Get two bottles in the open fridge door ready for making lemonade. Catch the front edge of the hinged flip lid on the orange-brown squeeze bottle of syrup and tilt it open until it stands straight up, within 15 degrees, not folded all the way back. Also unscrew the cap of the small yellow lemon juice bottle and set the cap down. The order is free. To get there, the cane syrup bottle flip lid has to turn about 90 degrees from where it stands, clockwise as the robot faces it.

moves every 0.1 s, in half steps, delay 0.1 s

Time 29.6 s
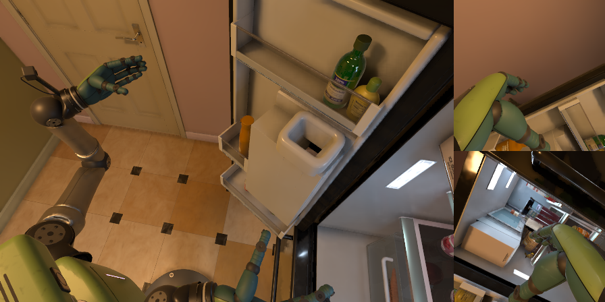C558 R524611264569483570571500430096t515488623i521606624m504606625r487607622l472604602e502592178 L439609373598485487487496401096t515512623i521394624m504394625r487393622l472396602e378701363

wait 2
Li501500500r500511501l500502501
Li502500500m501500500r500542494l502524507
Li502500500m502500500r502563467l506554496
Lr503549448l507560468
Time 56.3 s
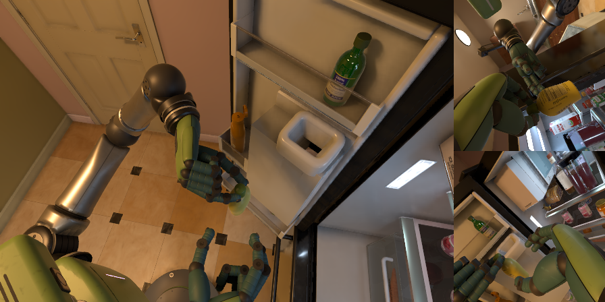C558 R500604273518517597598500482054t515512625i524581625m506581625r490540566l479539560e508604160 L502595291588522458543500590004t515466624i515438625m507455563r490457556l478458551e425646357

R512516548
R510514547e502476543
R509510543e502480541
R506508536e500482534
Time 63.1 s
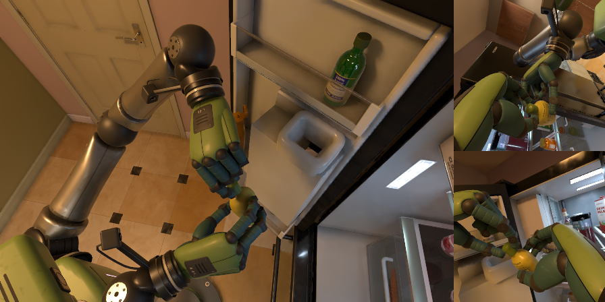C558 R504607287551531580578443473029t515524624i523569625m505567625r490543556l478542551e515596191 L499596293545580461516535592010t514470624i515433625m507455563r490457556l478458551e431627345

L502500499502502499500t500501500i500500501
L501500498507510496500
L503500495512522490500i500500499
L501500498518534484500
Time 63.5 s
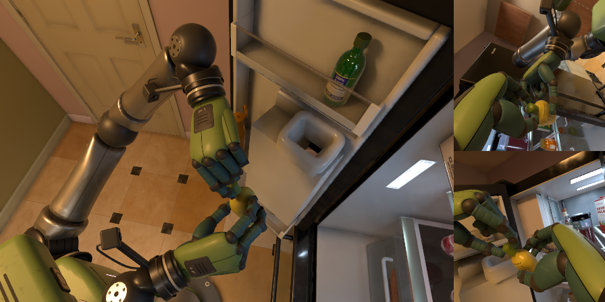C558 R504607287551531580578443473029t515524624i523569625m505567625r490543556l478542551e515596191 L499596293545581462522531592011t513470624i515433626m507455563r490457556l478458551e433625342

L500500500523540480500t501499501i500504500m499501512r500503510l501503508
L499500498517528489500t501497501
Lt501496500i500504500m500500509
L501500502500500500500t501495500i500501500l500500502
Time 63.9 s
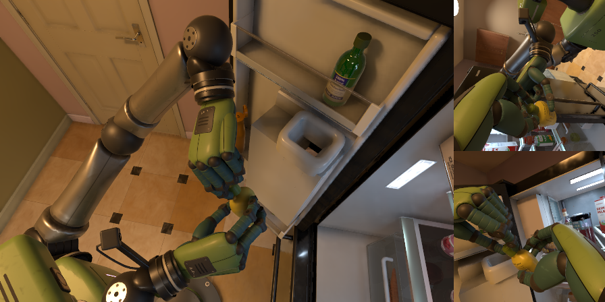C558 R505607287551531580578443473029t515524624i523569625m505567625r490543556l478542551e515596191 L500596292545581462545517588008t514469625i515436626m506457573r490460565l479461558e438622335

Lt501495500
Lt501494498i501509498m500500499
L499500498497494503500t502488496i503517495m500500497r500500497l501499498
L500500500486476510500t502483493i504523492
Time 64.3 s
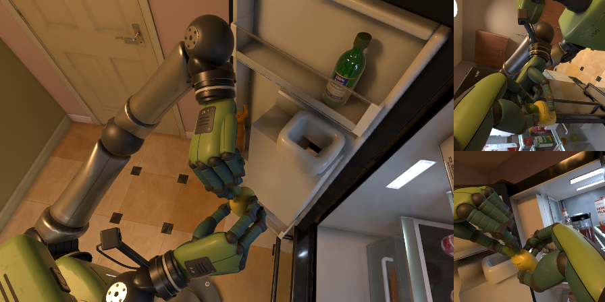C558 R505607287551531580578443473029t515524624i523569625m505567625r490543556l478542551e515596191 L500596293545580461544517588005t515466624i515436626m506456574r490460566l479461559e438622336

L501500502475454520500t502482493i503521492m500500497r500500497l501500497e460526554
L499500502465436529500t502481493m500500497r500500497l500500498e437532569
L498500501456422536500m500500497l500500498e421530572
L501500502453416537500t504480493m500500497r500500497l500500498e408518563
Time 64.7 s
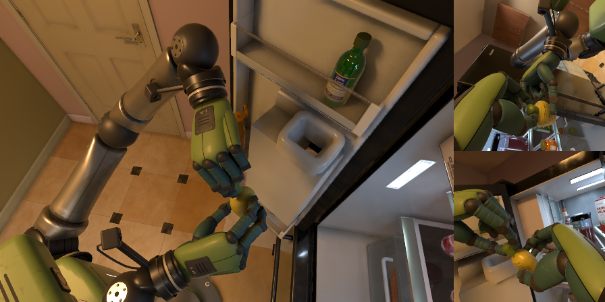C558 R505607287551531580578443473029t515524624i523569625m505567625r490543556l478542551e515596191 L500596293545581462505540592004t513466624i515438625m507456570r490460561l479461556e426628349

L501500502451416538500e397496547
L498500501452416535500m500500497r500499497l500499498e392472528
L498500501452416535500e390448504
L498500501453416537500t504480493i503519493m500500497r500499498l500499498e393424478
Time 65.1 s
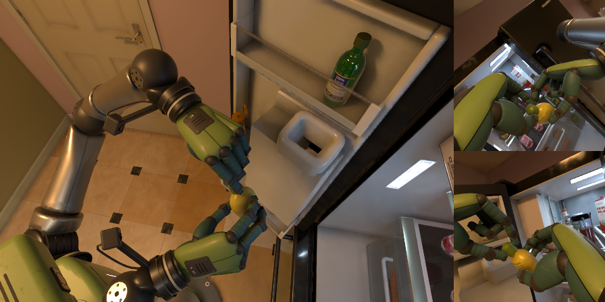C558 R505607287551531580578443473029t515524624i523569625m505567625r490543556l478542551e515596191 L500596293545581462441559555004t513466624i515439625m507456566r490460558l479460553e404622355

L501500502453418537500e404410451
L501500502453416537500e419402430
L499500502453416537500m500499498r499499499l500499499e441406415
L499498502453416537500e463412405
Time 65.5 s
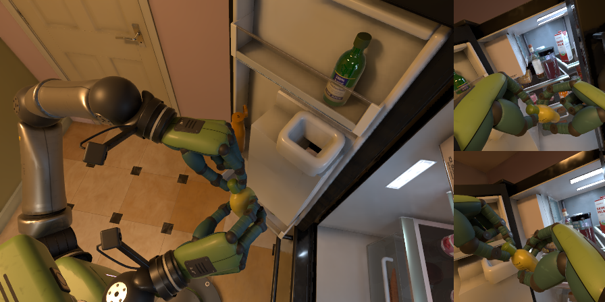C558 R505607287551531580578443473029t515524624i523569625m505567625r490543556l478542551e515596191 L500596293545581461411544488004t514466624i515439625m507456564r490459557l478459552e386602342

Rt503520495m500492497 L501498502453416539500e501434418
L500498500455416538500t504480493r500498499e537458441
L502498501455416537500e557470447
L502498499455418537500e568476448
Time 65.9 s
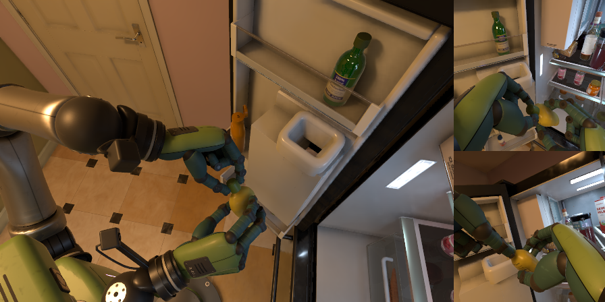C558 R504607287551531580578443473029t515524624i524569625m506567625r490543556l478542551e515596191 L500596293545580461431504427005t514467624i515439625m507455562r490457556l478458551e391592327

L500500500455418538500e572478441
L501500502453416539500e573480430
L500500500455418537500e573486430
L500500500462430532500e568496442
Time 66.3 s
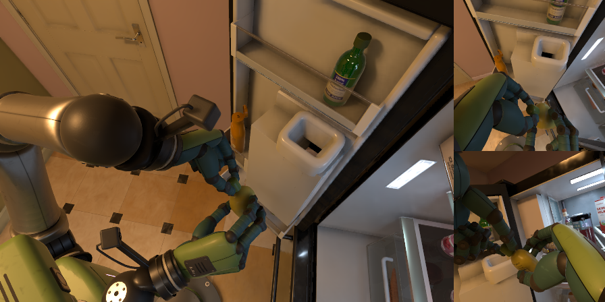C558 R504607287551531580578443473029t515524624i524569625m506567625r490543556l478542551e515596191 L500596293546580462490462408005t514467624i515439625m507455562r490457556l478458551e406588313

L500502500468444526500
L500502500482468516500
L499500502493490506500
L499500502
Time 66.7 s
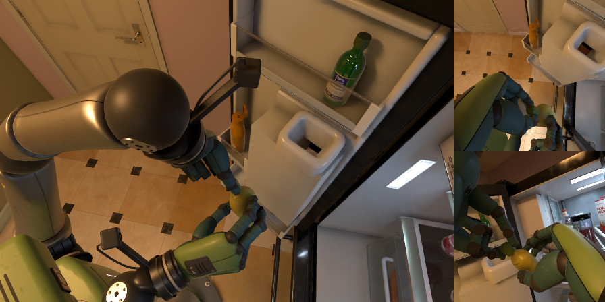C558 R505607287551531580578443473029t515523624i524569625m506567625r490543556l478542551e515596191 L500596292545581462527447420005t514467624i515439625m507455562r490457556l478458551e415588307

hold
Lt503484495i502514496
Lt501495499i501505499
Lt500501500i500499500
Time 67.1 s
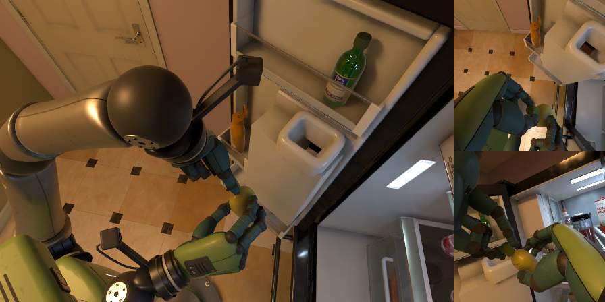C558 R504607287551531580578443473029t515523624i524569625m506567625r490543556l478542551e515596191 L500596293545581462528447420005t514467624i515439625m507455562r490457556l478458551e415588308

Lt500501500
Lt500501500i499498500
Lt501501500i500497500
Lt501505500i500494500m500500502r500501501l500501501
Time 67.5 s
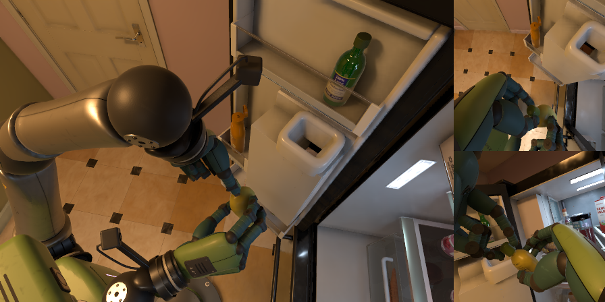C558 R505607287551531580578443473029t515524624i523569625m506567625r490543556l478542551e515596191 L500596293545581462527447420009t514470625i515437625m507455562r490457556l478458551e415588308

Lt501506499r500501502l500500503
Lt501506499m500502507r500502506l500501504
Lt501502500m500502508r500501504
Li500499500m499501507r500503504l501503504
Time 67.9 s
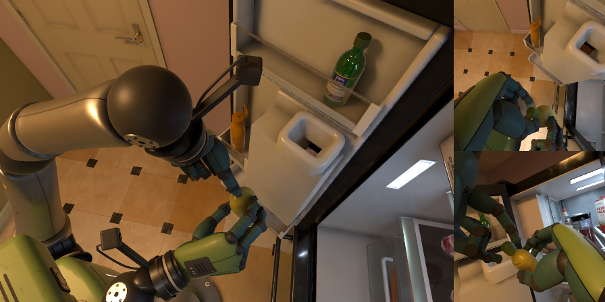C558 R505607287551531580578443473029t515524624i523569625m506567625r490543556l478542551e515596191 L500596293545581462527447420018t515477624i515431625m507457567r490459560l478459555e415588308

Lm499500502r500502504l501502503
Lt500499500m500500502l501501503
L500498500m500500502
L498496501r500499501
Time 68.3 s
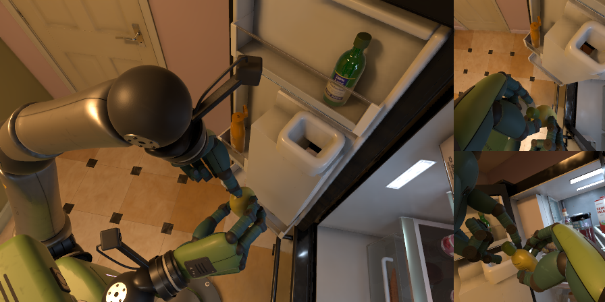C558 R504607287551531580578443473029t515524624i523569625m506567625r490543556l478542551e515596191 L500596293545581462527447420017t515476624i515430625m506457572r490461564l479461558e415588308

L495490504r500499501l500500501
L490484507m500499501r500499501
L488480510
L486478510501504498500r500500501
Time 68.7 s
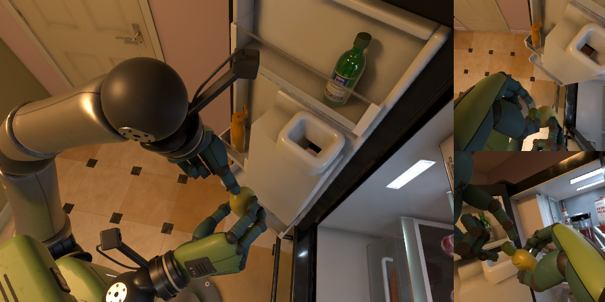C558 R504607287551531580578443473029t515524624i523569625m506567625r490543556l478542551e515596191 L498594294545581462527447420017t515476624i515430625m506457574r490460565l478461559e414588307

L492486507514522490500
L497494503525546480500
L500498500537566470500e429498548
L501500502544578464500e420506561
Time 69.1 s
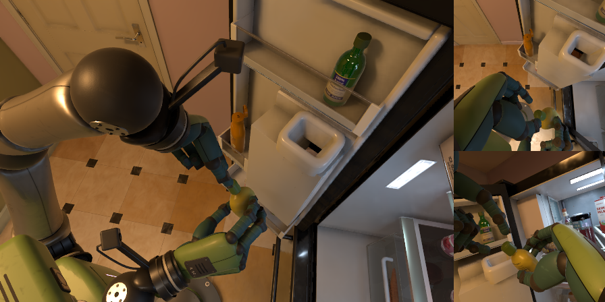C558 R504607287551531580578443473029t515524624i523569625m506567625r490543556l478542551e515596191 L497591295545581462501456410018t515476624i515430625m506456574r490460566l478461560e405587314

L500500500547582463500
L500500500545582462500
L500502500545584462500
L500502500545584462500e468558587
